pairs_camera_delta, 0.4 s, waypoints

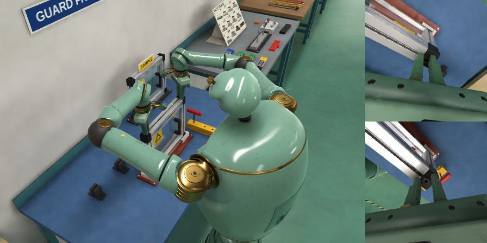R -12 -132 1516, -2 76 64, -45 -58 68, 22. L -159 40 1319, 2 75 66, -19 65 -73, 12. Base. Camera 1201, -1 -75 -66

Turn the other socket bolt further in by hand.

R: position x=+0 y=+0 z=-1 rotation rx=+1.0 ry=-42.5 rz=-35.3 grip=-1 | L: position x=+0 y=-1 z=+0 rotation rx=+0.9 ry=+41.7 rz=+36.1 grip=-12 | base forward=+0 left=+0 turn_left=+0.0
